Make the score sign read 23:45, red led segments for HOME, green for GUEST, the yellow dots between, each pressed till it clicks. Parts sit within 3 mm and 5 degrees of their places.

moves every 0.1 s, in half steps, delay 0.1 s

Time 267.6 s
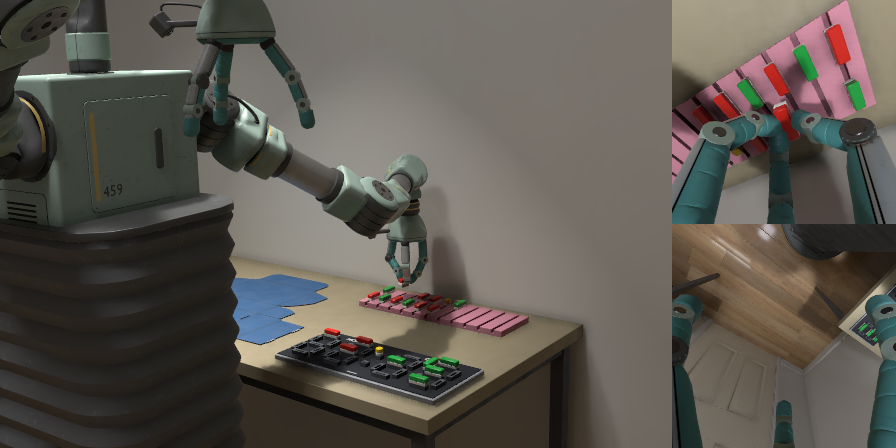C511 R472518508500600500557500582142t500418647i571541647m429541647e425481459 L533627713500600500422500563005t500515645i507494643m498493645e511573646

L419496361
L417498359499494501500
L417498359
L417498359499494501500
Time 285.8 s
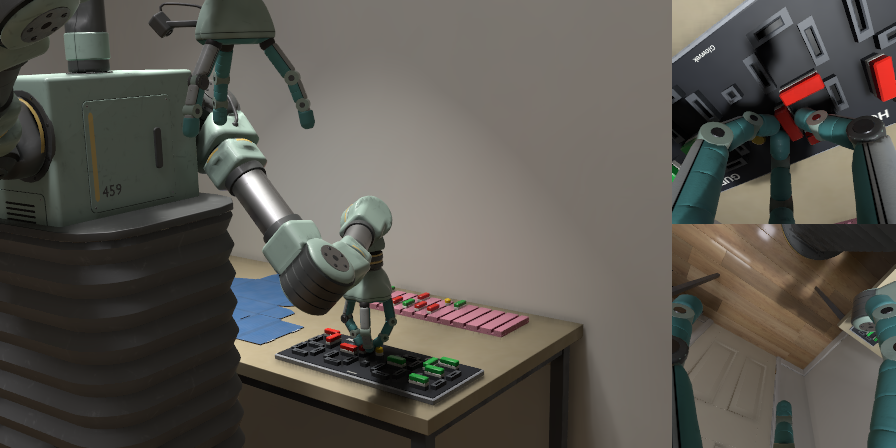C511 R471518508500600500557500582142t500418647i571541647m429541647e426480459 L510635630499600500423500564014t500520645i509491644m491491643e490583564

L529462555t500501501m493499502
L552476589i504500501
L570486622m497500501
L581494642
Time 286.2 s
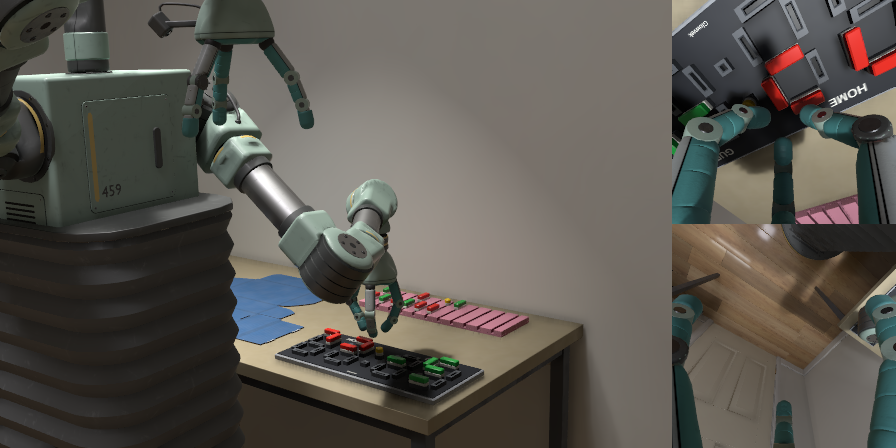C511 R471518508500600500557500582142t500418647i571541647m429541647e426480459 L514628637500600500423500563029t500524646i519488646m482489646e499580571

L585496649
L585498652
L584496650
L585496649
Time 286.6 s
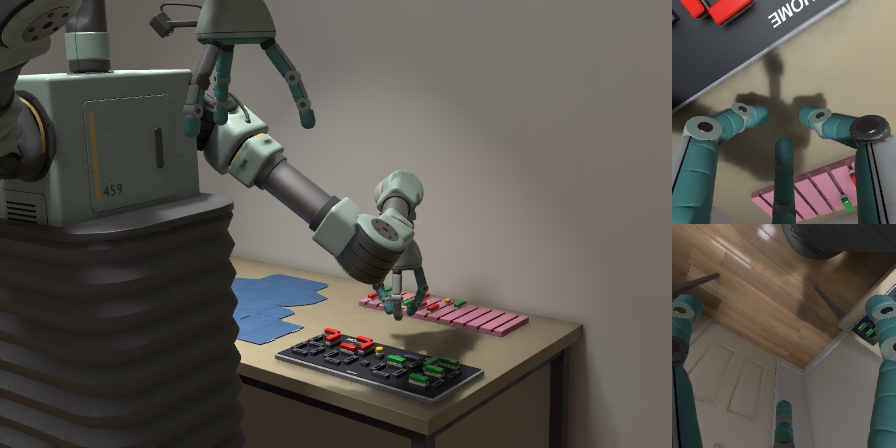C511 R472518508500600500557500582142t500418647i571541647m429541647e426480459 L528628660499600499423500564030t500523646i520489646m480489647e511579594

L585494649
L587496650
L582500643
L576506631
